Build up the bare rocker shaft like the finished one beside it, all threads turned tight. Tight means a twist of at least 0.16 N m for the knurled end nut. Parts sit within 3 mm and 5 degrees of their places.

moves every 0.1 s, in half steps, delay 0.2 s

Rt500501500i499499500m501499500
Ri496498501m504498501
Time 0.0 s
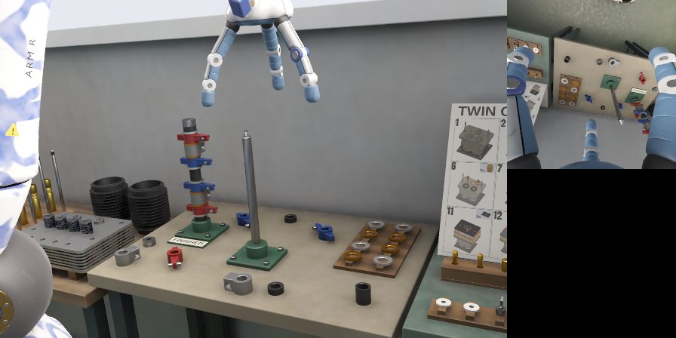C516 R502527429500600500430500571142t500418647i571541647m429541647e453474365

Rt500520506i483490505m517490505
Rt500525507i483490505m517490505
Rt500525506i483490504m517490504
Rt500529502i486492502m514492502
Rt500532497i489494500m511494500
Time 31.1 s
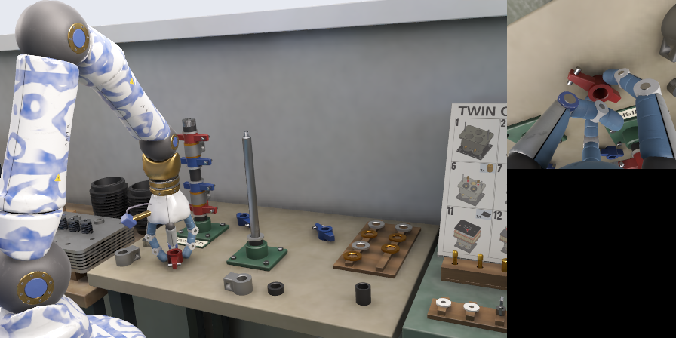C516 R450619497499600507483493598036t500529603i522512649m478511649e431504434

hold
Ri492499498m508499498
hold
R502496499
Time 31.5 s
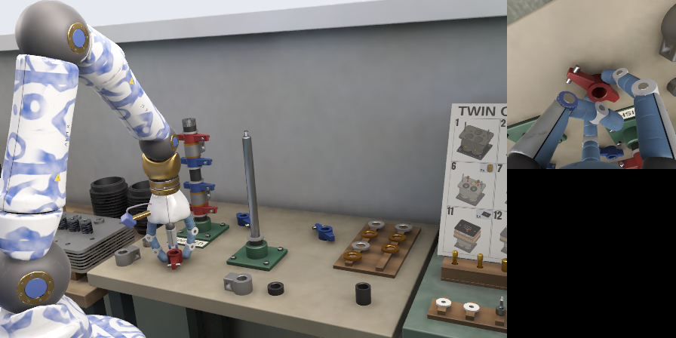C516 R450619497499600507483493598035t500529603i522511649m479510649e431504434

R507480497500494500500
R514456493500488500500
R524432491500484500500
R532416487503478501500
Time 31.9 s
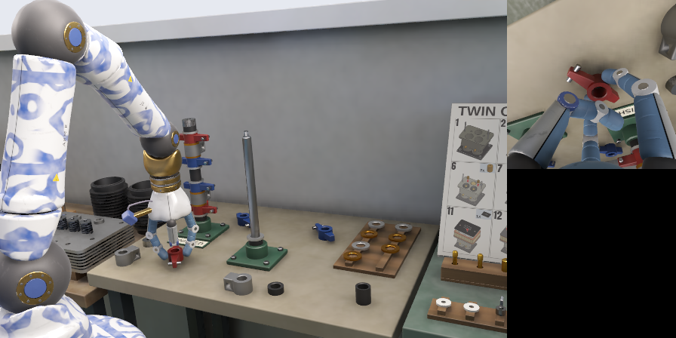C516 R451615496499600507479493597035t500529603i522511649m479510649e428503432

R536408487503474501500
R538404486503472501500
R540402487504470503500
R541404489505470502500
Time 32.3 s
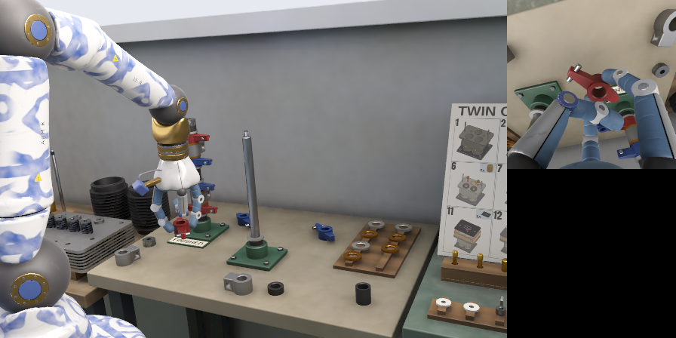C516 R458596494497600509462491592035t500529603i522511649m479510649e420501426

R543406493505468502500
R546406494504468503500
R548406495503468505500
R552408497502468504500
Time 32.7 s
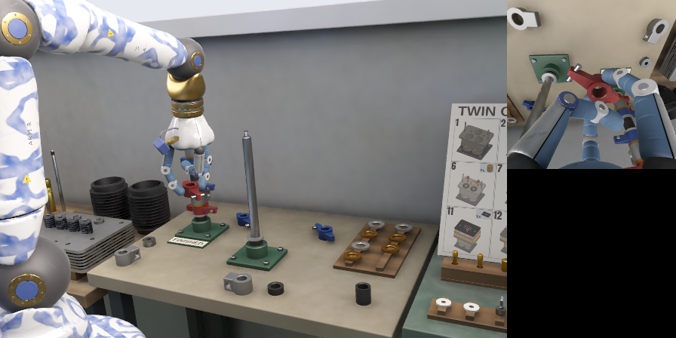C516 R466576492493599511442487580035t500529603i522511649m479510649e419501424

R555412500503466501500
R559414503503466501500
R563424507500466500500e581520521
R568438512497466499500
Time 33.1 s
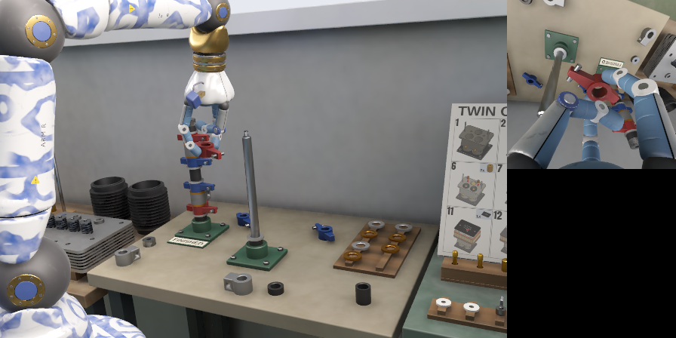C516 R477556491488599511424484564035t500529603i522511649m479510649e429502427

R565462515499470498500
R559484516498472496500
R545502516498478496500
R533510513498486496500
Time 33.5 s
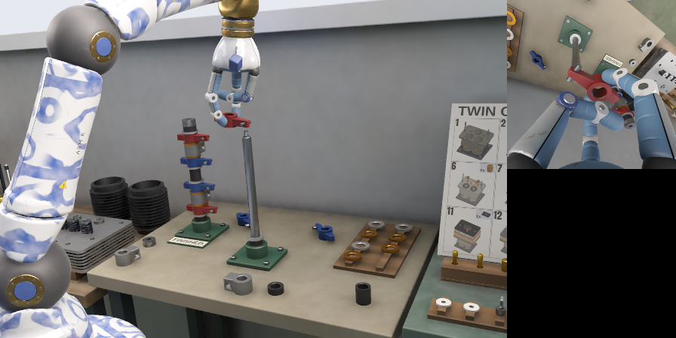C516 R490547494488599507412486545035t500529603i522511649m479510649e445509433

R517508507
R506504504499498498500
R502500499
hold
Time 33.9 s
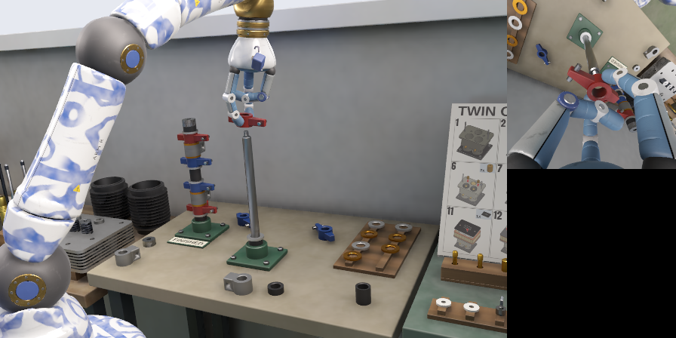C516 R495548495489599505409488539035t500529603i522511649m479510649e450511436

R500500500
R499508498496496491500
R498516496492494484500
R496518495494496487500
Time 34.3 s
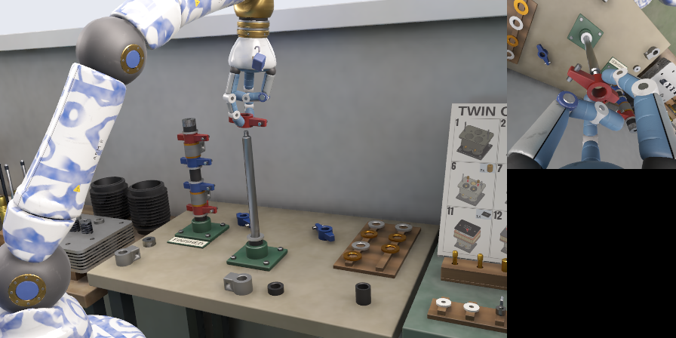C516 R495549495491600503408490538035t500529603i522511649m479510649e449511436

R499522498
R502522499
R500522500
R499524498
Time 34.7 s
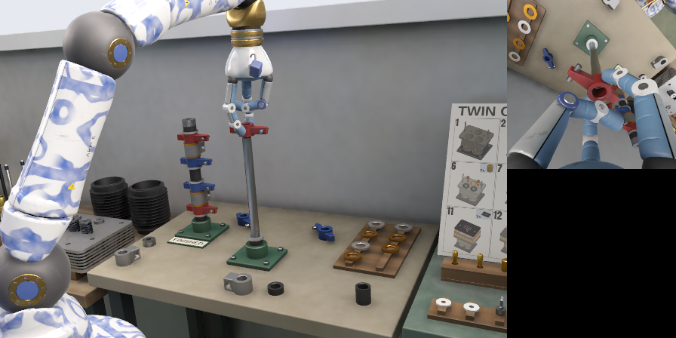C516 R495554495496600501407496537035t500529603i522511649m479510649e446509434

R500526500501500502500
R502518499506500513500
R504508498510500526500
R505506497513500532500
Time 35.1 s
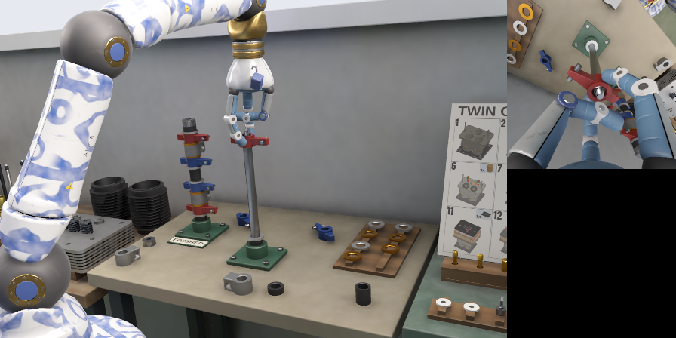C516 R495559495493600502407493536035t500529603i522511649m479510649e446509433

R505506497514500533500
R504506498511500532500
R505506497512500534500
R504508498514500533500
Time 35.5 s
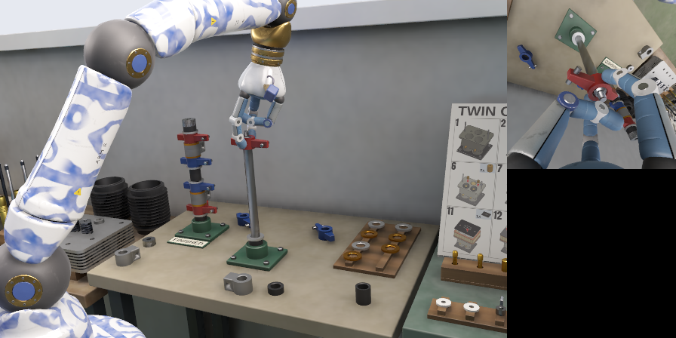C516 R495560494470595511412468535035t500529603i522511649m479510649e456514433

R504510498513500532500
R504510498511500532500
R504510498512500534500
R502512499514500533500
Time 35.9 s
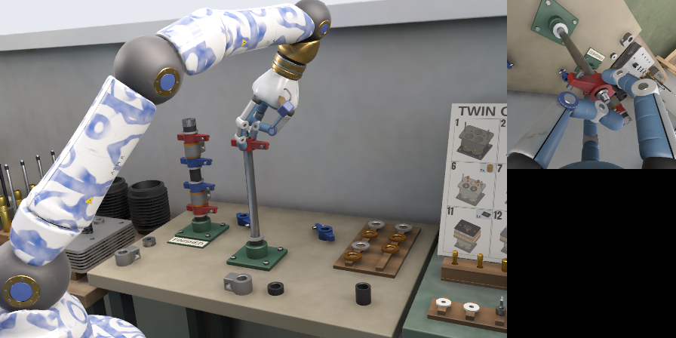C516 R495561494449584519422445531035t500529603i522511649m479510649e465520432

R502514499512502530500
R499528498507502519500
R499546498
R500570500501500502500
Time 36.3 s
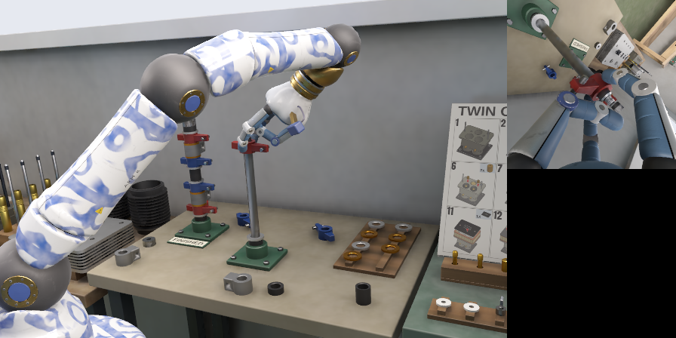C516 R495565494433570526435429526035t500529603i522511649m479510649e472526430

R500588500
R499594498
R499594498
R500596500
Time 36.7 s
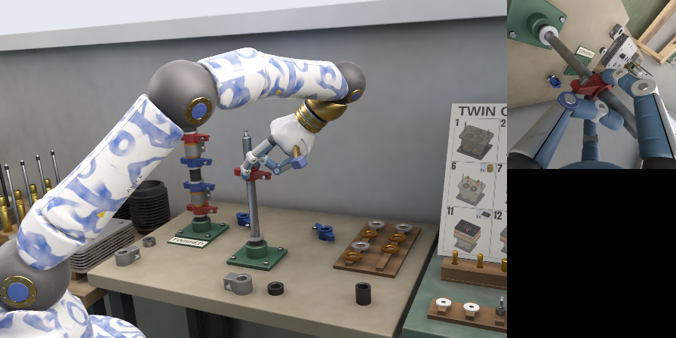C516 R495582494432569526436428526035t500529603i522510649m479510649e474528429

R498592501
R497578499
R499562498
R500542500
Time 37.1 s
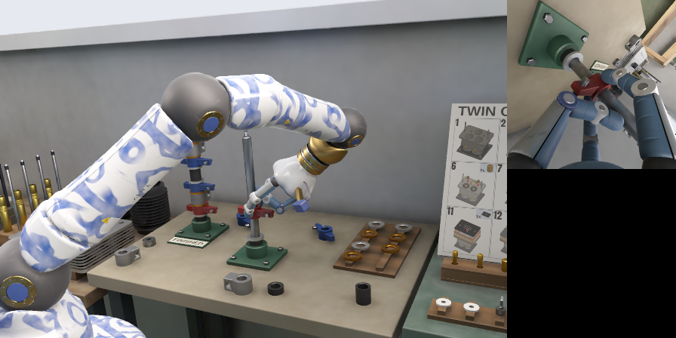C516 R495601494432569526436428526035t500529603i522510649m479509649e479533429

R500526500
hold
hold
hold
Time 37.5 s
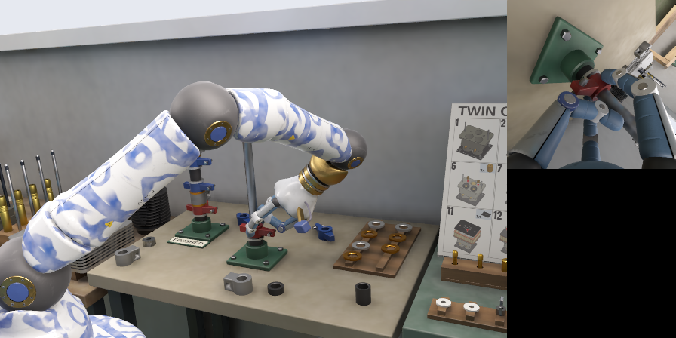C516 R495608494433569526436428526035t500529603i522510649m479509649e480535429

hold
hold
hold
R497498499
hold
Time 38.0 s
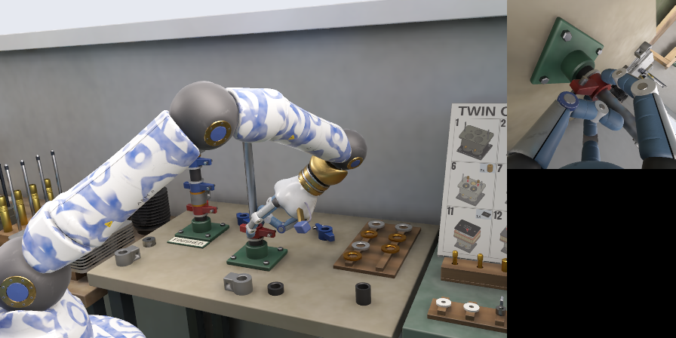C516 R495608494433569526436428526035t500529603i522510649m479509649e480535429

hold
hold
Ri506503500m494503500
Ri505503499m495503499
hold
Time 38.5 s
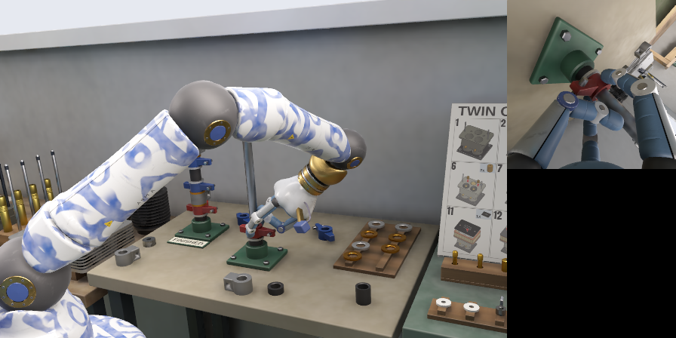C516 R495607494433569526436428526035t500529603i521510649m478509649e480535429

Ri506504499m495504499
Ri505504500m495505500
Ri505504499m495505499
Ri503503499m497504499
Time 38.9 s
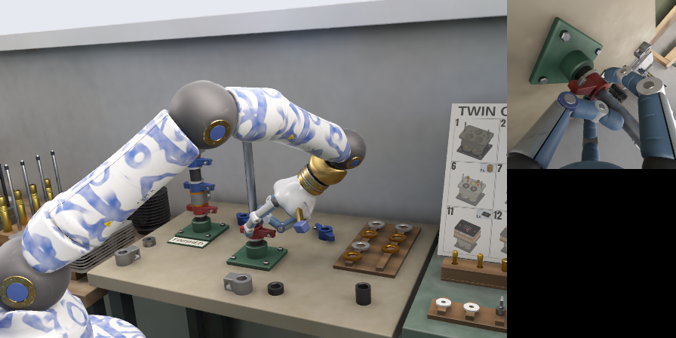C516 R495607494433569526436428526044t500529603i527514648m473513648e480535429

Ri501502499
hold
Ri500501500
hold
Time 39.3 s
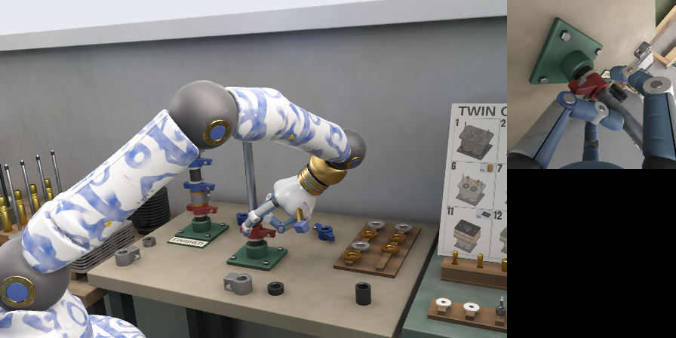C516 R495607494433569526436428526050t500529603i531517647m469517647e480535429

hold
R501504502
R501510502
R501508502502500499500
hold
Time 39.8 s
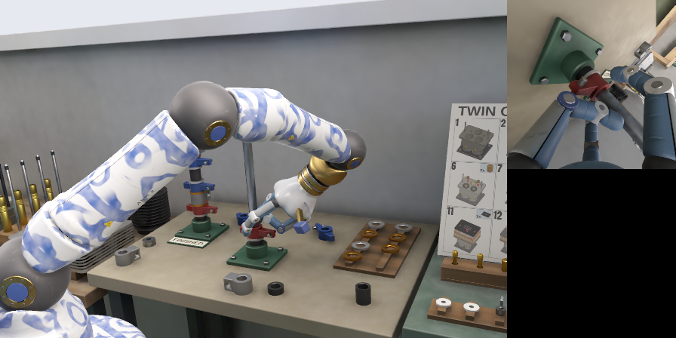C516 R495608495433569526436428526051t500529603i531518647m469518647e480536429

hold
hold
Ri494496500m507496500
Ri495497501m506497501
Ri494497501m506497501
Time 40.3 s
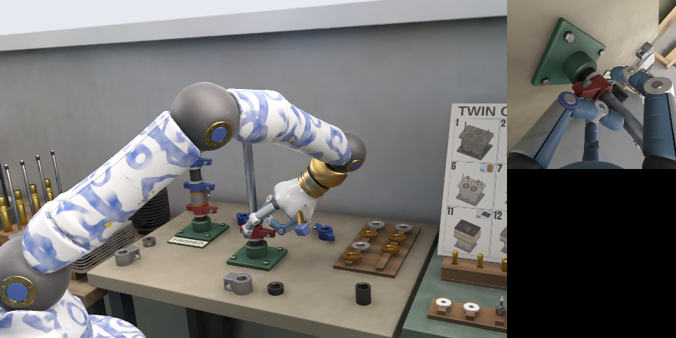C516 R495609495433569526435428525049t500529603i530517647m470517647e480536429

Ri494497500m506497500
Ri493496499m507496499
Ri494496499m507496499
Ri494497499
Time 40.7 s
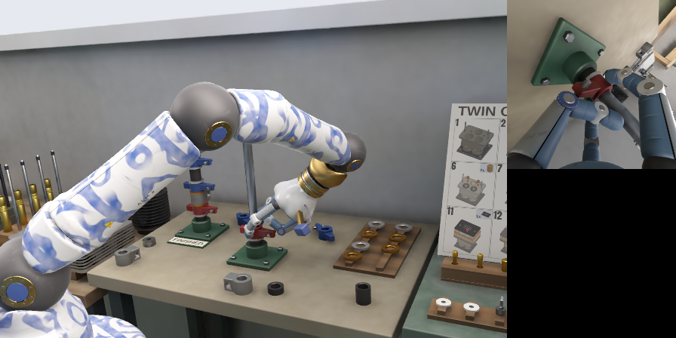C516 R495609495433569526435428525038t500529603i523513647m477513647e480536429

Ri492496498m508496498
Ri491496498m509496497
Ri490496497m510496496
Ri489496496m511496496
Ri488497496m512497496
R502502499500498500500
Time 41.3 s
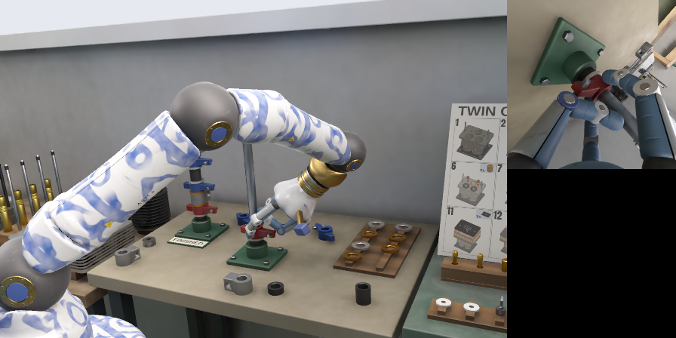C516 R495609495433569526435428525035t500529603i521511648m479511647e480536429

R503502501500488500500
R502502504500478500500
hold
R501500502500494500500
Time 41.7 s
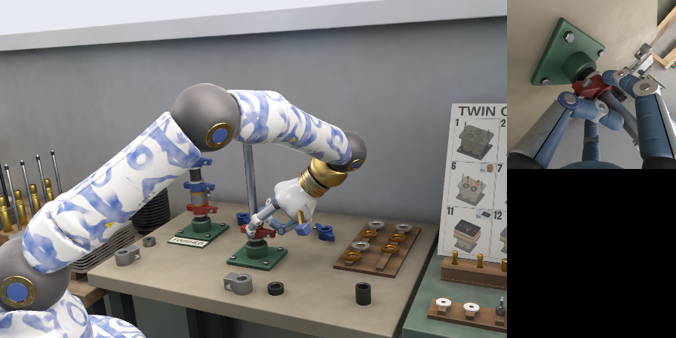C516 R495609495432569523434428521035t500529603i521512648m479511647e482538431

hold
hold
Ri506504500m494503500
Ri505503500m495503499
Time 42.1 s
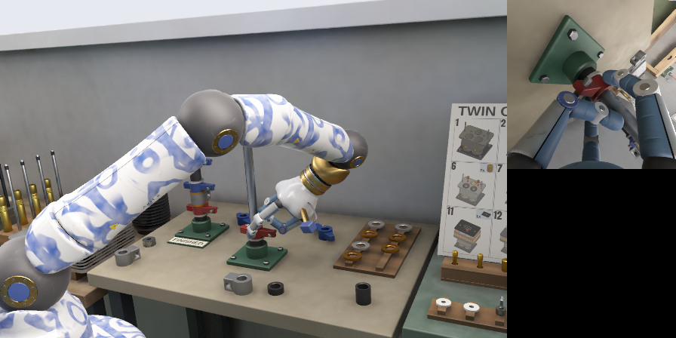C516 R495609495430569519433428518035t500529603i521512648m479511647e482539432

Ri505503499
Ri506503499m495503499
Ri506503499m493504500
Ri504502500
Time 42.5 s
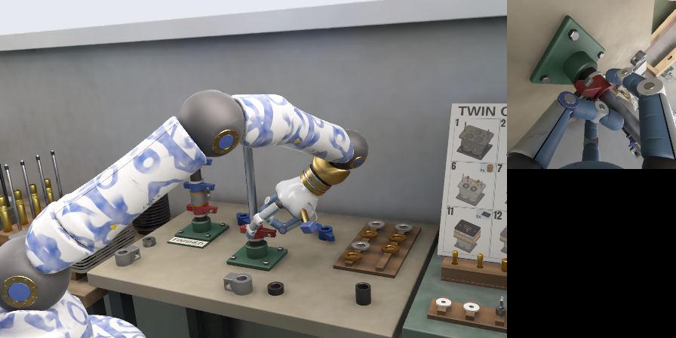C516 R496609495430569519433428518042t500529603i526515648m475514647e482539432

Ri502501500
Rm499502500
Rm500501500
hold
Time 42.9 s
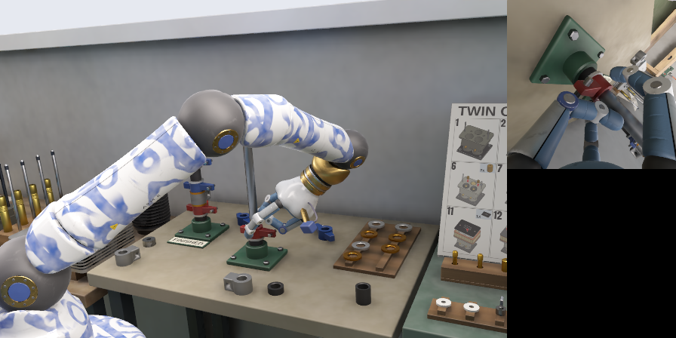C516 R496609495430569519433428518050t500529603i530517647m469518647e482539432

hold
R509492496501506502500
R522482490500516504500
R533478480500524504500
R538478477502530504500
R543482475502534504500
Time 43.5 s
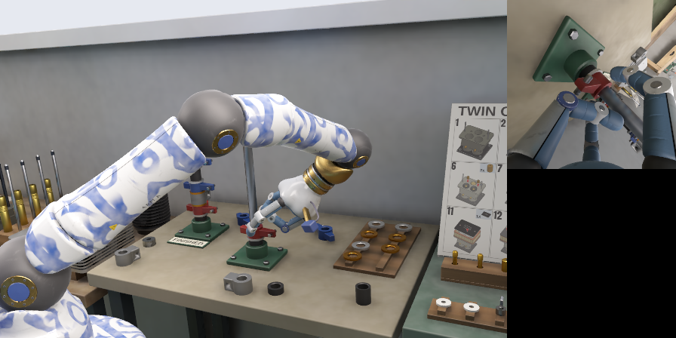C516 R498606494431568524436427523050t500529603i531517647m469518647e482538429

R545488474501536502500t500500499
R545496474500536500500
R543500475499536498500
R545506478499536498500
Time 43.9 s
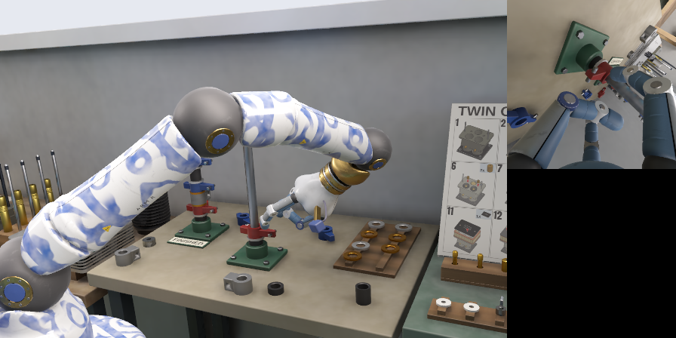C516 R508603489438567541445425537050t500529602i531517647m469518647e481536421

R546510480499536498500t500500501
R549514481498536496500
R549516481496536497500
R547516482496536497500t500500499
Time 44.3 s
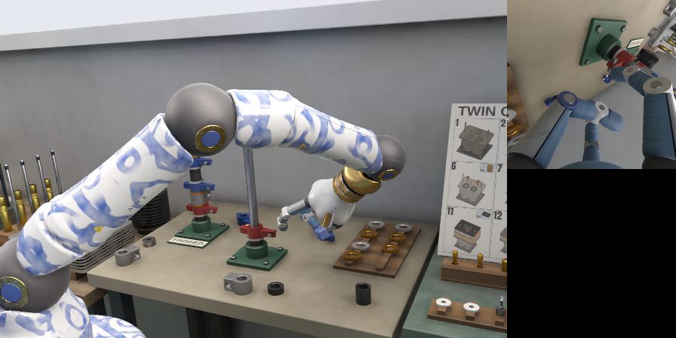C516 R518605485452568556456426551050t500529602i531517647m469518647e480534416

R548516484496536497500t500500499
R548516484496536497500
R548516484496536497500
R545516483496534497500t500500501
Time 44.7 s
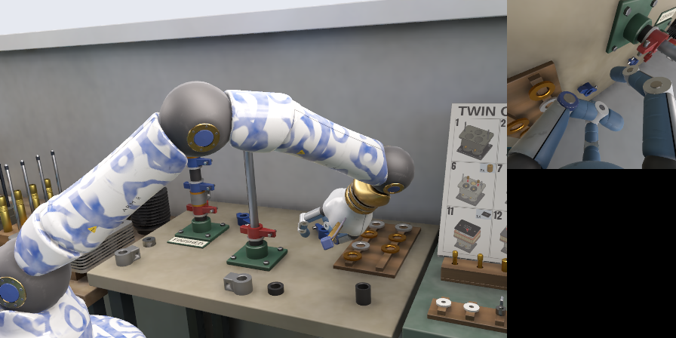C516 R529608481468570564470428563050t500529602i531517647m469518647e479533412

R540514485497530499500
R529510491497522499500
R520506495497516499500t500500499
R510502497t500499500
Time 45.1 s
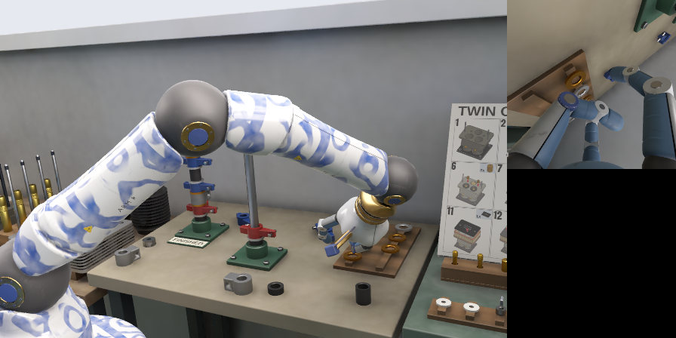C516 R538612478484571568485430570050t500529603i531517647m469518647e479533411

R504502498
hold
hold
R500520500
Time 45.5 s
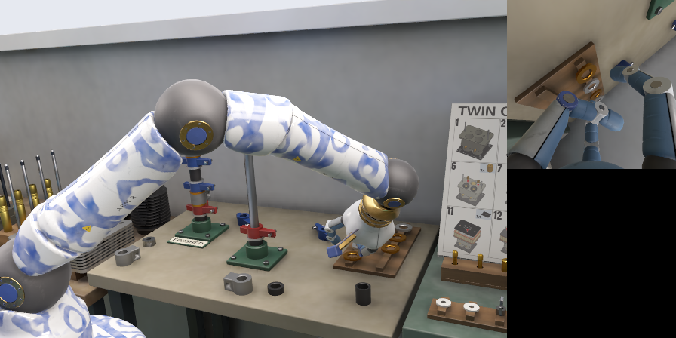C516 R540612478488572568488430571050t500528602i531517647m469518647e479533411

R500540500
R500542500t500500499
R497528499
R497514499t500501500
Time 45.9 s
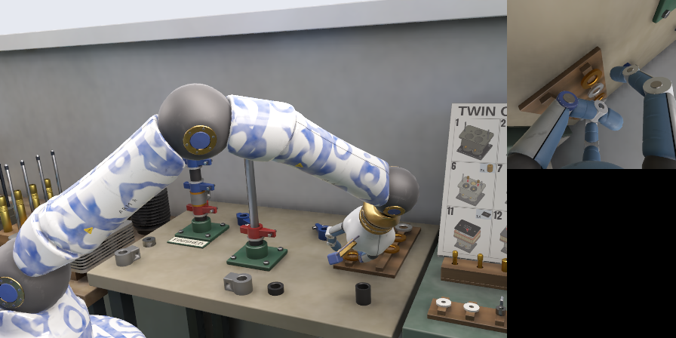C516 R540618478488572569488430571050t500528603i531517647m469518647e481535410

R500504500
hold
hold
Ri495498500m503498501
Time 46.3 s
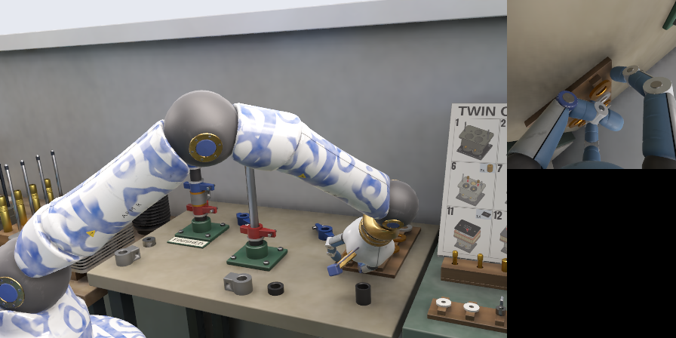C516 R540620477488572569488430571050t500529602i531517647m469518647e481536410

Ri496498500
Ri496498500m503498501
Ri496497500m504498500
Ri496497500m505497500
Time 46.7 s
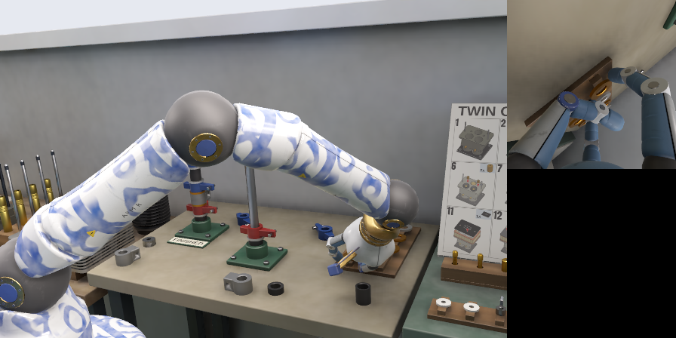C516 R540620477488572568488431571046t500529602i527516647m472516648e481536410

Ri496497500m505497500
Ri495497499m505497499
Ri495498499m506497499
Ri494498499
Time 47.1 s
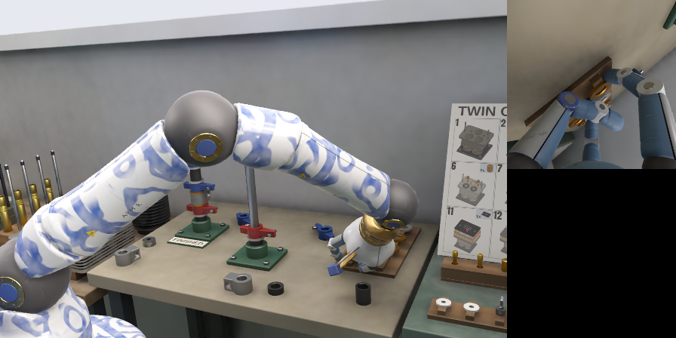C516 R540620477488572568488431571040t500529602i524513647m475514648e481536410

Ri493499499
Ri492499498
Ri491499497
hold
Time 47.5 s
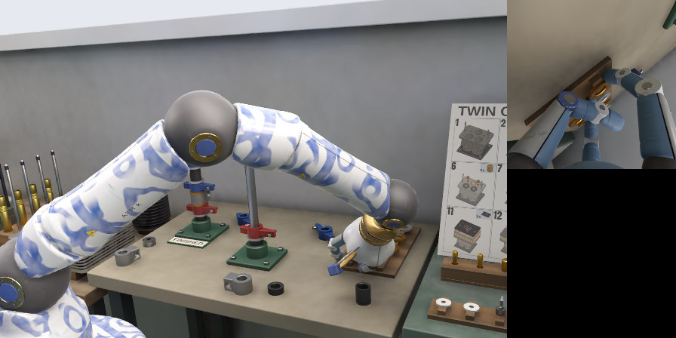C516 R540620477488572569488430571039t500529602i523513648m476513648e481536410

hold
R493476503498496501500
R485448505497492499500
R473422509497488499500
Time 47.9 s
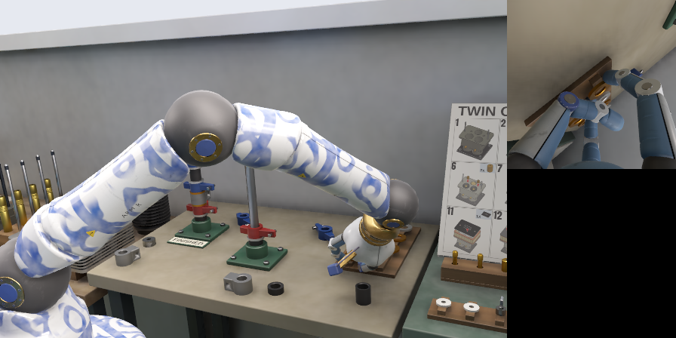C516 R540619478487572568487431571039t500529602i522512647m475512648e481535410

R466408512497484499500
R459400515497482499500
R454398515497482499500
R452396516498482501500
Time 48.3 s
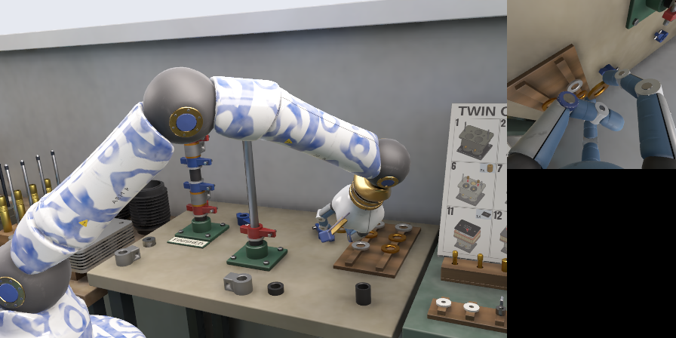C516 R533601480482574565479433571039t500529602i522512647m475512648e473526413

R451398517501482502500
R451400517504482503500
R451400517506482504500
R448402516506482504500
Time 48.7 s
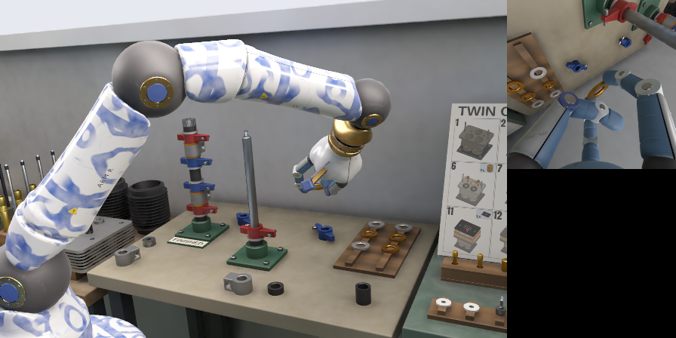C516 R522579483474574562470433568039t500529602i522512647m475512648e464518415

R442404519507480505500
R438412519507480505500
R435422522507480505500
R436446524504480505500
